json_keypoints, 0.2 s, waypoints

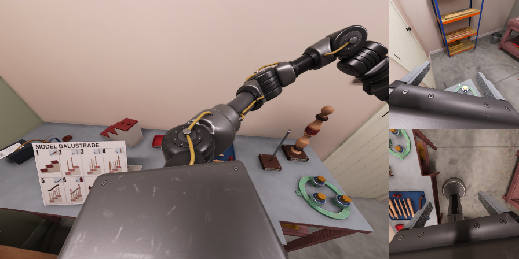R 444 -107 565, 0 0 -100, 0 -100 0, 110. L 771 369 566, 76 -44 -47, -61 -72 -32, 110. Base. Head 83 41. Camera 61 85 761, 9 75 -65, 99 -12 0
{"right": {"points": [444.5, -106.6, 685.3, 444.4, -41.6, 565.2, 444.4, -171.6, 565.3]}, "left": {"points": [679.3, 422.3, 622.4, 730.9, 322.1, 545.6, 810.9, 415.9, 586.8]}, "base": [0.0, 0.0, 0.000], "head": [1.452, 0.712]}

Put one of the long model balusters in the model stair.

{"right": {"points": [444.0, -107.7, 685.4, 444.0, -42.7, 565.4, 444.0, -172.7, 565.4]}, "left": {"points": [684.1, 473.7, 624.6, 759.4, 390.4, 547.1, 816.6, 494.6, 599.7]}, "head": [1.450, 0.712]}
